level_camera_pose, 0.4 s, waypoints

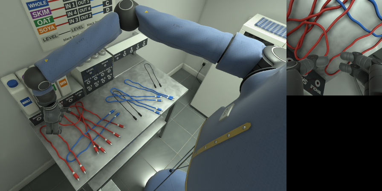R -370 822 433, -7 100 0, 5 0 -100, 24, tips 0 -24 159, 15 23 160, -15 22 160. Base. Camera 898, 8 77 63, 100 -10 0
R407706358493600500505500400024t500500500i500500500m500500500 B500500500

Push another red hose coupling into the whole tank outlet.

R418706346496600497560500420024
